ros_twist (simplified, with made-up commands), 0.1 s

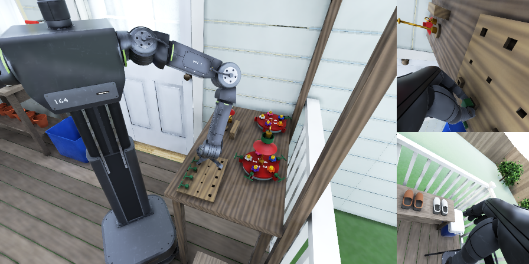R 402 -380 505, 0 0 -100, 99 17 0, 81, tips 13 -10 103, 18 89 104, 3 90 105, -11 90 102, -24 88 86. L 147 380 32, -28 -43 -86, 70 -70 12, 5, tips 13 -26 106, 13 -51 106, 5 -36 62, -8 -33 56, -18 -33 50. Base. Camera 783 77 774, -71 33 -62, 43 90 0

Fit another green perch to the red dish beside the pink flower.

right_twist: {linear: {x: 0.000, y: 0.000, z: 0.000}, angular: {x: 0.00, y: 0.00, z: 0.00}}
right_gripper: {position: 0.081}
right_thumb: {thumb_x: 0.000, thumb_y: 0.000, thumb_z: 0.000}
right_index: {index_x: 0.000, index_y: 0.000, index_z: 0.000}
right_middle: {middle_x: 0.000, middle_y: 0.000, middle_z: 0.000}
right_ring: {ring_x: 0.000, ring_y: 0.000, ring_z: 0.000}
right_little: {little_x: 0.000, little_y: 0.000, little_z: 0.000}
left_twist: {linear: {x: 0.000, y: -0.001, z: 0.015}, angular: {x: 0.00, y: 0.00, z: 0.00}}
left_gripper: {position: 0.000}
left_thumb: {thumb_x: 0.005, thumb_y: -0.040, thumb_z: -0.015}
left_index: {index_x: 0.005, index_y: 0.034, index_z: -0.010}
left_middle: {middle_x: 0.003, middle_y: 0.002, middle_z: -0.014}
left_ring: {ring_x: 0.000, ring_y: 0.000, ring_z: -0.010}
left_little: {little_x: 0.002, little_y: 0.000, little_z: -0.010}
cmd_vel: {linear: {x: 0.000, y: 0.000}, angular: {z: 0.00}}
